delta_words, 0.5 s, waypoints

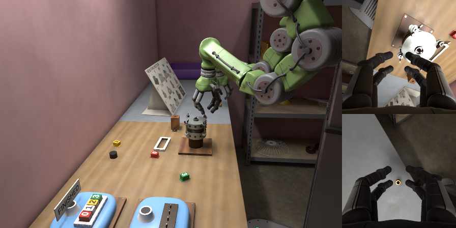R 305 495 1515, 22 94 27, 79 0 -62, 30, tips 18 -23 146, 18 23 146, -18 23 146, -18 -23 146. L 136 396 1032, -3 99 10, -97 0 -26, 26, tips 18 21 147, 18 -21 146, -18 -21 147, -18 21 146. Base. Camera 563, -1 37 93, 100 4 0

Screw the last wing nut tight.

R right 0 open 1t500500500i500500500m500501500r500500500 L left 2 near 1 ccw 43 close 1t500500500i500500500m500499500r500500501 B500500500
